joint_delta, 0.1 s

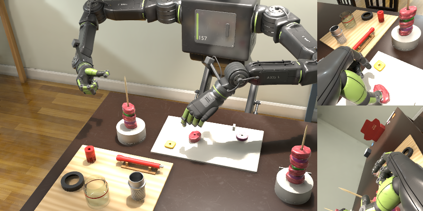R joints 80 81 -100 100 -141 -32 -41, 511 -285 212, 18 98 13, 98 -17 -6, 34, tips 16 13 109, 15 81 110, 7 43 74, -10 40 66, -21 39 60. L joints 82 41 -82 104 81 -52 39, 491 38 108, -19 -32 -93, -85 52 0, 34, tips 15 -13 124, 15 -80 125, 7 -43 74, -10 -40 66, -21 -39 60. Torso joints 287. Base. Camera 1466 360 917, -74 -34 -59, -38 92 -5

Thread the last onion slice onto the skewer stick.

R500500500500501500499499t500501501i500500500m500500499r500500499l500500499 L474585511548531507445501t500500500i500500500m500500500r500500500l500500499 B500500500
